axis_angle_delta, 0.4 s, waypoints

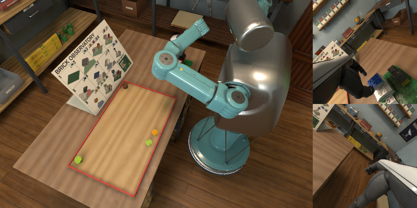R 419 -420 204, 0 0 -100, 98 -20 0, 96, tips 15 -12 123, 21 106 124, 4 106 125. L 456 -80 141, 0 0 -100, -100 9 0, 22, tips 14 -21 124, 15 -73 125, 7 -43 71. Base. Camera 229 743 888, 21 -51 -83, -92 -40 1

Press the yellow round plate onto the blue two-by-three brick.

right position: 0.0 0.0 0.0; rotation: -0.33 0.87 0.38 0.3
left position: 0.0 0.0 0.2; rotation: -0.60 0.07 -0.80 0.7; gripper: 3.1; thumb: 0.0 0.8 0.2; index: 0.0 -1.0 0.2; middle: -0.1 -0.1 0.3
base: 0.0 0.0 0.0
